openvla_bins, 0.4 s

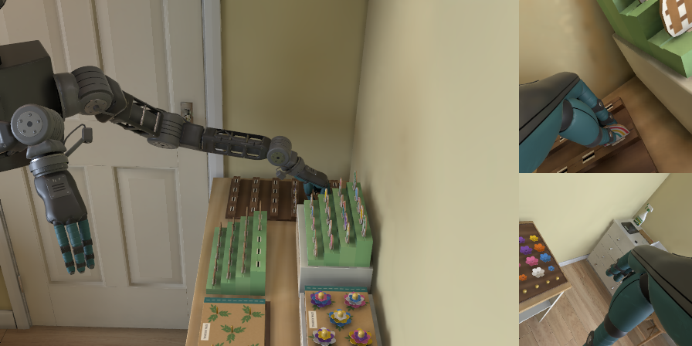R -326 129 1091, -1 85 53, 48 47 -74, 96, tips 15 -12 123, 21 106 124, 4 106 125, -13 107 122. L 185 99 1934, 11 85 52, -99 6 10, 0, tips 15 -38 126, 24 -53 126, 6 -54 126, -10 -40 66. Base. Camera 1151, 1 -85 -53

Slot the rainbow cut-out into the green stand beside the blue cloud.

128 128 128 128 128 128 255 128 128 128 128 128 128 128 128 128 128 128 128 128 126 127 128 128 128 0 129 122 125 128 130 127 128 130 126 128 128 124 128 128 128
